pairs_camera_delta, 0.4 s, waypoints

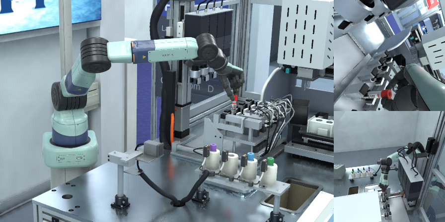R 247 -55 2042, 31 94 12, 52 -28 81, 7, tips 15 31 124, 16 61 125, 7 45 63, -10 43 56, -22 42 51. Camera 776, 2 -96 -29

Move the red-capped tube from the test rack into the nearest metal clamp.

position x=-1 y=+28 z=+9 grip=-7 thumb thumb_x=+1 thumb_y=+12 thumb_z=-3 index index_x=+2 index_y=-12 index_z=-4 middle middle_x=+0 middle_y=+0 middle_z=+0 ring ring_x=+0 ring_y=+0 ring_z=+0 little little_x=+0 little_y=+0 little_z=+0
